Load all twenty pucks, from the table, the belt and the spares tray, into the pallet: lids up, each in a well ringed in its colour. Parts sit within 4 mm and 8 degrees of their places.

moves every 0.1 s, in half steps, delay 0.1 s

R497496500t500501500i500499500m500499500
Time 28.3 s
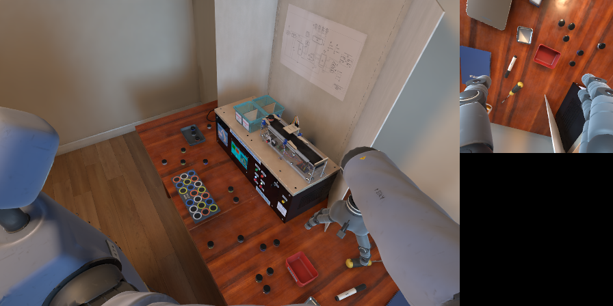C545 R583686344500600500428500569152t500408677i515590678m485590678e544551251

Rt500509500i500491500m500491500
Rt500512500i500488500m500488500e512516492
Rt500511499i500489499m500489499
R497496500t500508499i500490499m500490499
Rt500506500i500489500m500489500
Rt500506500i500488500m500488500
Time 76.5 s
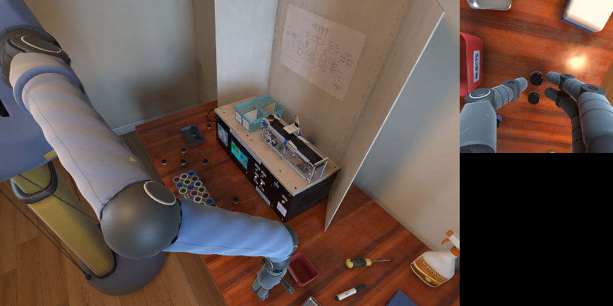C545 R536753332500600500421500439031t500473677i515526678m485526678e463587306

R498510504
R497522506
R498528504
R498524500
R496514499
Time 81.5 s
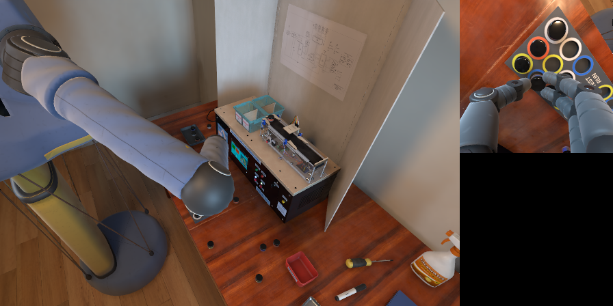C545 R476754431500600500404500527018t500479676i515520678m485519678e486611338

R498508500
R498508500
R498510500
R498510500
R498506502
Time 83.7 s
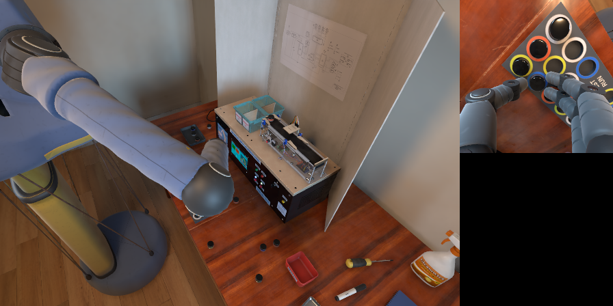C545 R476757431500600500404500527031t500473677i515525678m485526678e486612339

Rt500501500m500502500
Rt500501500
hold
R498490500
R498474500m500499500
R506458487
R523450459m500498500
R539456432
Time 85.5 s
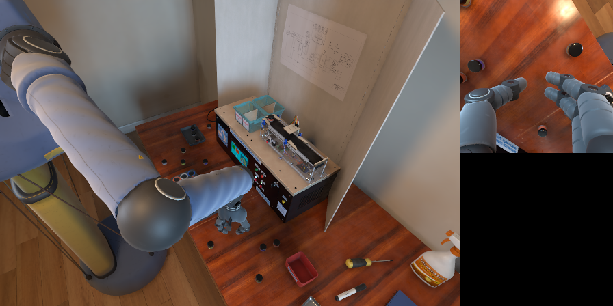C545 R504747384500600500403500526031t500472677i515526678m485526678e466590310

R554496406
R554496408
R554496404
R554498404
R552504408498498500500
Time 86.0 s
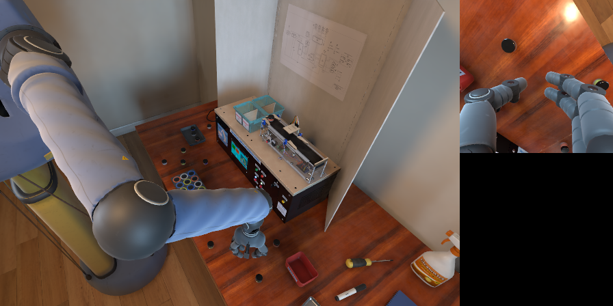C545 R519747358500600500403500526031t500472677i515526678m485526678e461585304

R544514425
R528524453
R511526479
R501514494
hold
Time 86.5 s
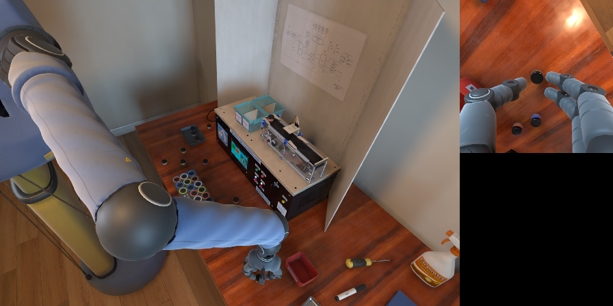C545 R529752342499600500403499525031t500472677i515526678m485526678e462587306

hold
hold
R498510504
R497522506
R498528504
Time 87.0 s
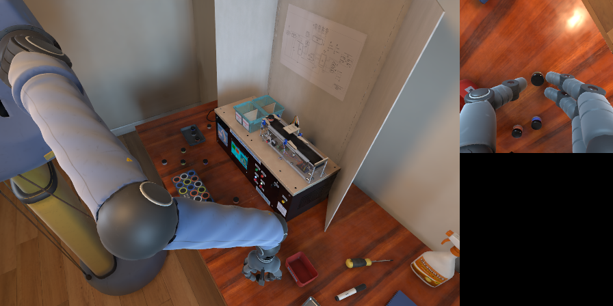C545 R529754342500600500403500525031t500472677i515526678m485526678e462587306

R498526502
R498514500
R498502502
hold
hold
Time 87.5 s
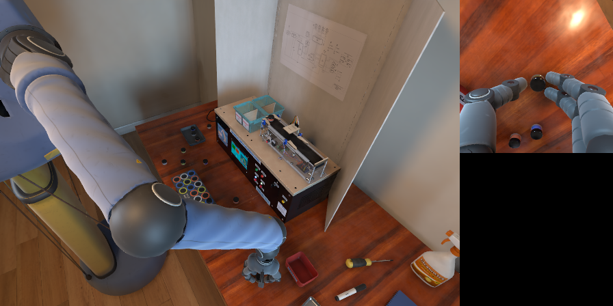C545 R529760342499600500403500525031t500472677i515526678m485526678e464590308

Rt500504500i500496500m500496500
R498496500t500512500i500489500m500488500
Rt500503499i500498499m500498499
Rt500502500i500498500m500498500
Rt500503499i500498499m500498499
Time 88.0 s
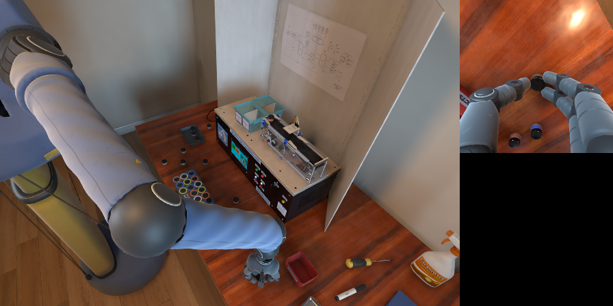C545 R529760342500600500403500525020t500478677i515520678m485520678e464590308

Rt500507498i500495499m500495499
Rt500509497i500493498m500493498
hold
R498494502i500493498
R496478501
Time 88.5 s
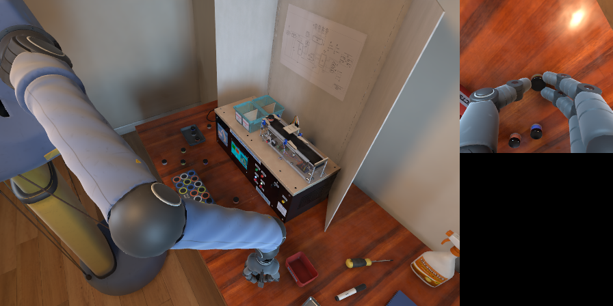C545 R529760342500600500403500525018t500480676i515520678m485520678e464590308

R493460505
R479442524
R462436548
R445454570
R435480584
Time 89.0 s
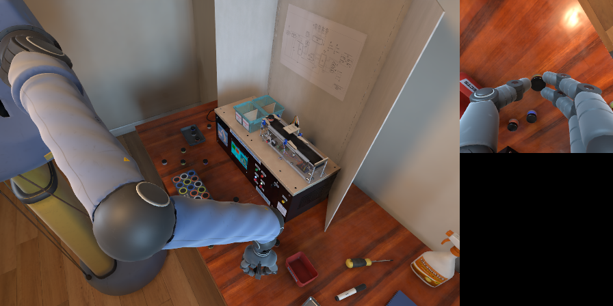C545 R526749347500600500403500525018t500479676i515520678m485519678e460585304

R430496592
R430498592
R430498590502502500500
R430498590
R428498592
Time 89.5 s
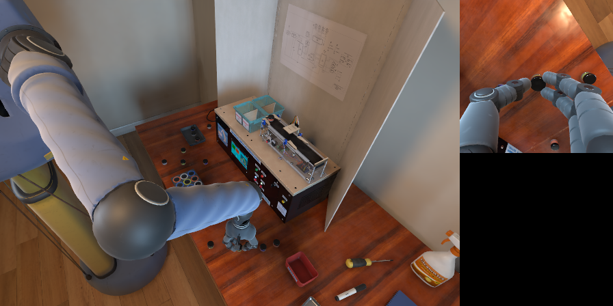C545 R509747370500600500403500526018t500479676i515520678m485519678e461586305

R430498592
R430498592
R430498590
R428498592e533534538
R430498590
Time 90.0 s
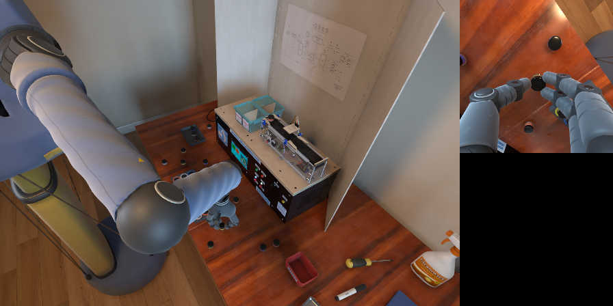C545 R491747394501600500404501526018t500479676i515520678m485519678e467593311

R432496592
R428500590500500502500
R430504588
R435510583
R455520557
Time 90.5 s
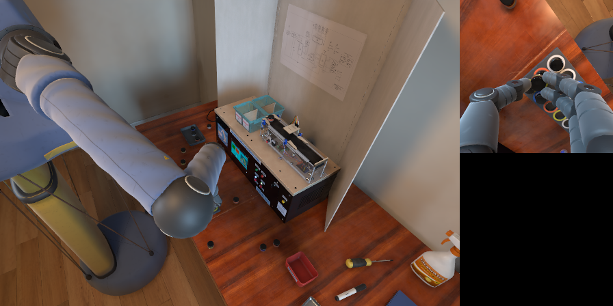C545 R473747417500600500404500526018t500479676i515520678m485519678e477605324

R476526531
R489518511
hold
hold
hold
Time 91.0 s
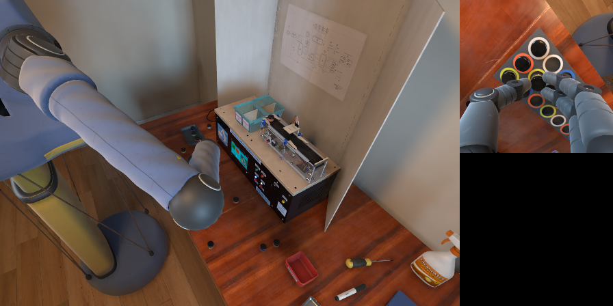C545 R467752426500600500404500526018t500479676i515520678m485519678e480613331

hold
R500502502
R500506502
R498508500
R498508500
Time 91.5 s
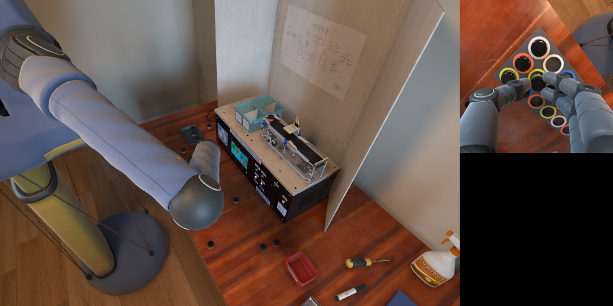C545 R467753426500600500403500526018t500479676i515520678m485519678e480613331

R498508502
R498508502e503498504
R498510500
R498508500
R496508499
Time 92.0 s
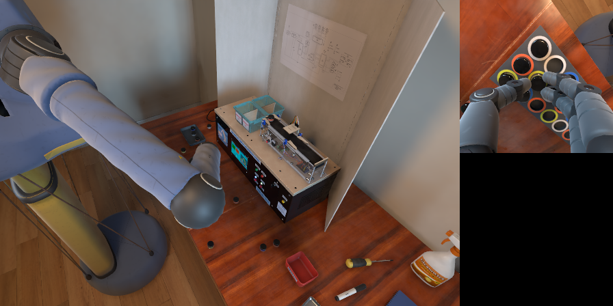C545 R467757426500600500403500526018t500479676i515520678m485519678e481614333

R498504502
hold
R498498500
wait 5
Rt500504499i500496499m500497499
Rt500501500i500499500m500499500
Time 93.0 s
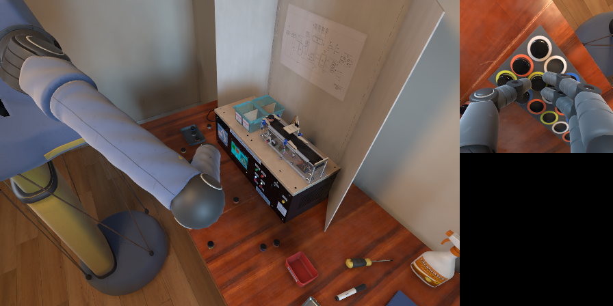C545 R467757426500600500403500526018t500480676i515520678m485519678e481614333

R498496502t500499500i500501500m500501500
Rt500497500i500503500m500503500
Rt500496500i500504500m500504500
Rt500496500i500504500m500504500
Rm500503500
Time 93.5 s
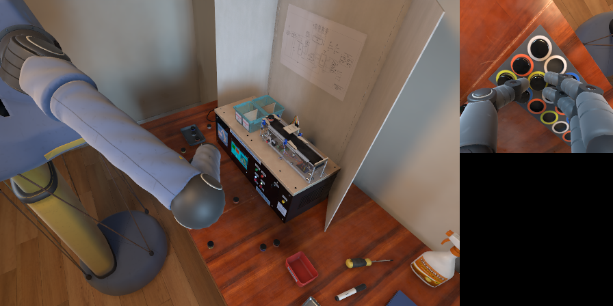C545 R467757426500600500403500526025t500476677i515523678m485523678e481614333

Ri500502500m500502500
Rt500499500
Rt500499500m500501500
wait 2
R498488500
R498470498
R515456490500504500500
R546450474500508500500
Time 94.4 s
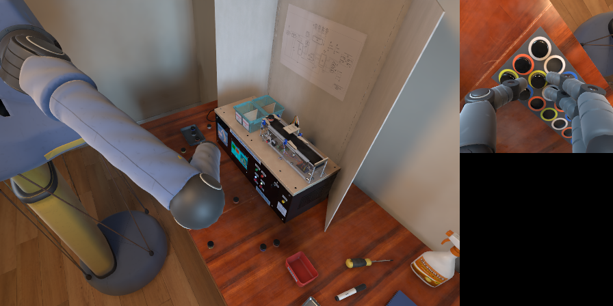C545 R467753425500600500404500526031t500473677i515526678m485526678e481613332

R574458459500510500500
R591476449500512500500
R598492444498514500500
R600496444498514500500
R598496444500514500500
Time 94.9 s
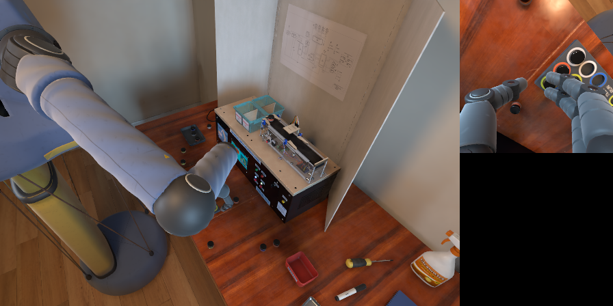C545 R489747413500600500407500537031t500473677i515526678m485526678e477603323

R598496444500512498500
R598496444500512498500
R598496444500514498500e499488496
R596496444500514498500e502490500
R598494444498512498500e505494505
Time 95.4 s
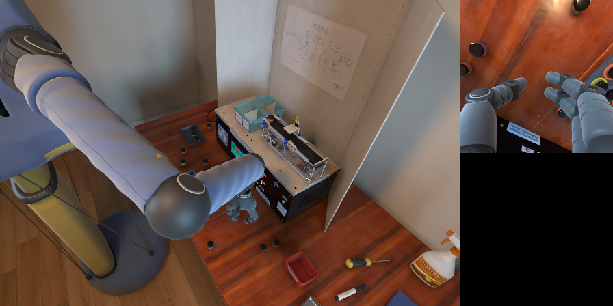C545 R516747398499600500412499548031t500473677i515526678m485526678e474598319

R596496444498512498500
R596496446500514498500
R598498444500514498500
R594504445498512498500
R578514453498510498500
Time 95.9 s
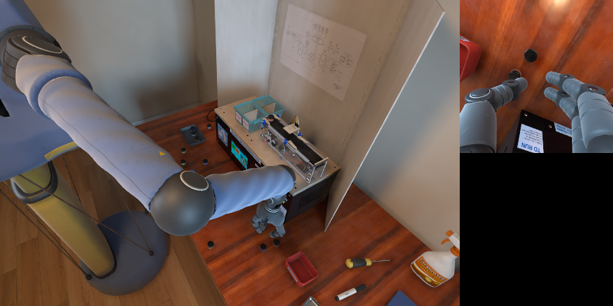C545 R542748383499600500418499558031t500473677i515526678m485526678e476598321

R548524474
R520524488
R504514499
hold
hold
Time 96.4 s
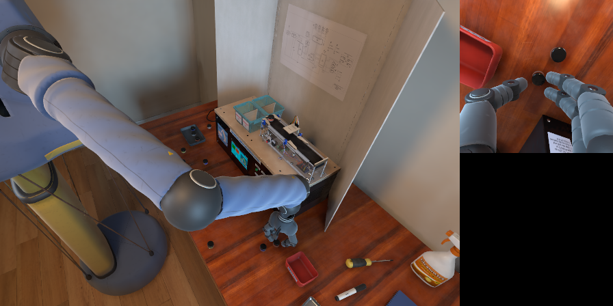C545 R552753378500600500420500560031t500473677i515526678m485526678e479602326

hold
hold
R496510503
R496522503
R496530503
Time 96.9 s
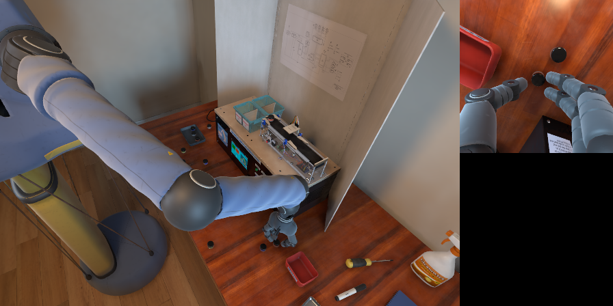C545 R551755378500600500420500560031t500473677i515526678m485526678e479603326

R498526502
R496516501
R498502500
hold
hold
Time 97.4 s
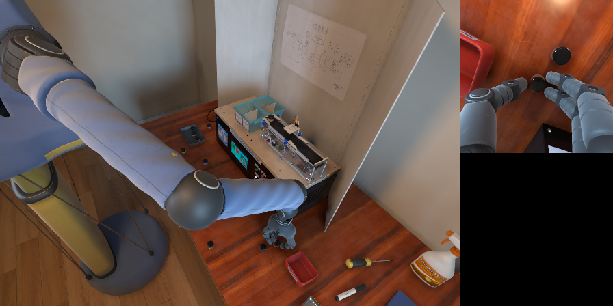C545 R551760378500600500420500560031t500473677i515526678m485526678e480606328

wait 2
Rt500509500i500491500m500491500
Rt500502500i500499500m500499500
Rt500505499i500496499m500496499
Rt500501500i500494500m500499500
Rt500501500i500495500m500499500
